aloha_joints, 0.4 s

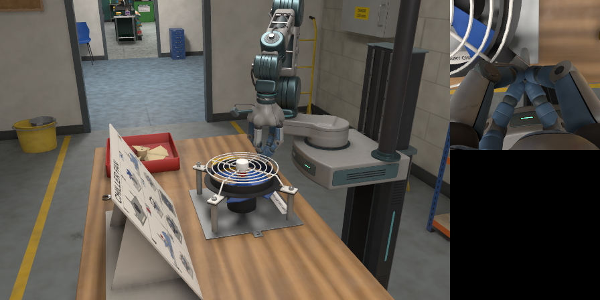R joints 36 -92 -13 138 0 55 -166, 324 91 123, 0 -1 -100, -74 -67 1, 6, tips 0 -12 158, 13 0 158, 0 13 158, -13 0 158. Torso joints 597. Base. Camera 723 1159 597, -23 -90 -38, -97 25 -1
[0.627, -1.600, -0.225, 2.416, 0.004, 0.957, -2.905, 0.04, 0.000, -0.012, 0.158, 0.013, 0.000, 0.158, 0.000, 0.013, 0.158, -0.013, 0.000, 0.158, 0.597, 0.000, 0.000, 0.000]

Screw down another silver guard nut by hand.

[0.619, -1.591, -0.214, 2.436, 0.003, 0.924, -2.262, 0.03, 0.000, -0.012, 0.157, 0.012, 0.000, 0.157, 0.000, 0.012, 0.157, -0.012, 0.000, 0.157, 0.597, 0.000, 0.000, 0.000]
